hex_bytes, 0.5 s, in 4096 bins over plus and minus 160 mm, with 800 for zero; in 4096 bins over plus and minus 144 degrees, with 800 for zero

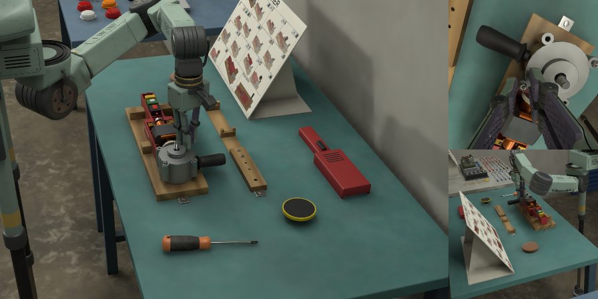R -59 869 1365, 0 100 0, -74 0 -67, 16. Base. Camera 974, 2 55 83, 100 -3 0

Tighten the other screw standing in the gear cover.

8448F75C880080170BDE5800800800
